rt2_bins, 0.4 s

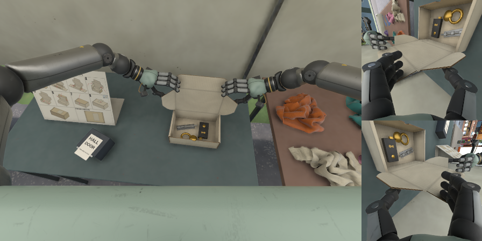R 571 -218 1045, 11 80 -59, 2 59 81, 86, tips 0 -55 144, 23 49 147, 0 49 147, -23 49 147. L 602 47 1045, -6 -80 -59, 10 59 -80, 86, tips 0 54 145, 23 -49 147, 0 -49 147, -23 -49 146. Base. Head 0 60. Camera 124 -1 1611, 50 0 -87, 0 -100 0

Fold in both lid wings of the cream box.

0 125 135 135 199 133 127 111 128 130 129 128 128 128 128 128 128 128 130 127 124 123 135 58 147 126 111 128 127 128 128 128 128 128 128 128 128 128 128 128 128 128 128 128
